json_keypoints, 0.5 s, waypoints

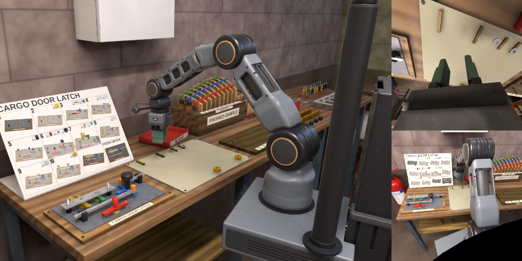R 557 -121 99, 0 1 -100, 22 -98 -1, 34. Base. Camera -83 941 562, 40 -86 -33, -90 -43 3
{"arm": {"points": [557.0, -122.0, 219.0, 551.4, -94.8, 99.2, 563.1, -147.8, 98.9]}, "base": [0.0, 0.0, 0.000]}

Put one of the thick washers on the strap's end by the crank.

{"arm": {"points": [548.8, -273.6, 204.6, 555.1, -247.4, 84.5, 544.4, -300.6, 84.6]}}
